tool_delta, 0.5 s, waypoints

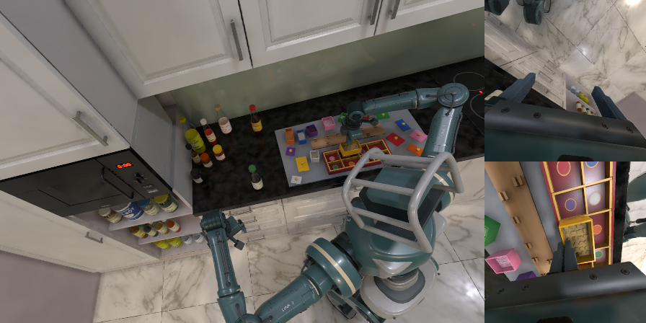R 291 1028 722, 0 100 0, 13 0 -99, 2. L -241 914 264, 0 100 0, -81 0 -58, 110. Base. Camera 1118, -18 82 54, 98 21 0

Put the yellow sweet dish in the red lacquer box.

R496502507500499500498 L500500500 B500500500
